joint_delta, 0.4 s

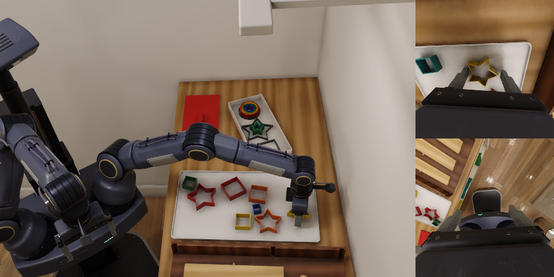R joints 92 -49 94 77 29 98 8, 377 7 311, 0 0 -100, 0 -100 0, 110. L joints 30 50 -30 48 10 70 -4, 475 627 27, 0 0 -100, 72 -69 0, 74. Torso joints 503. Base. Camera 1091 3 1358, -60 31 -74, 53 84 -8

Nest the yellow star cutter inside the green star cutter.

L500499500500500501499483 B500500500
